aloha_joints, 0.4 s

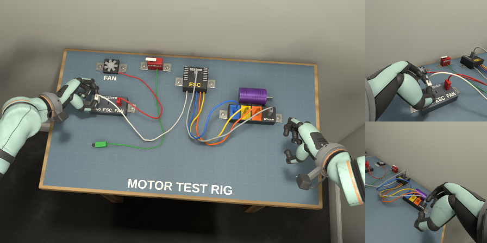R joints 116 91 -75 114 -104 65 -137, 568 -198 159, 4 40 -92, 100 4 6, 16, tips 14 19 91, 14 59 92, 5 36 62. L joints 93 75 -71 78 135 -43 33, 702 237 53, -1 -69 -72, -100 3 -2, 5, tips 15 -26 90, 15 -48 92, 5 -38 53. Torso joints 111. Base. Camera 343 9 979, 31 1 -95, 3 -100 -1
[1.615, 1.310, -1.243, 1.354, 2.355, -0.751, 0.583, 0.06, 0.015, -0.026, 0.090, 0.015, -0.048, 0.092, 0.005, -0.038, 0.053, 2.026, 1.593, -1.309, 1.995, -1.812, 1.132, -2.394, 0.20, 0.014, 0.019, 0.091, 0.014, 0.059, 0.092, 0.005, 0.036, 0.062, 0.111, 0.000, 0.000, 0.000]

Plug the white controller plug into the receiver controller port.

[1.611, 1.302, -1.237, 1.355, 2.359, -0.741, 0.585, 0.00, 0.015, -0.029, 0.089, 0.016, -0.043, 0.089, 0.006, -0.038, 0.053, 2.027, 1.593, -1.309, 1.994, -1.812, 1.132, -2.395, 0.21, 0.015, 0.019, 0.091, 0.013, 0.059, 0.092, 0.005, 0.036, 0.062, 0.111, 0.000, 0.000, 0.000]
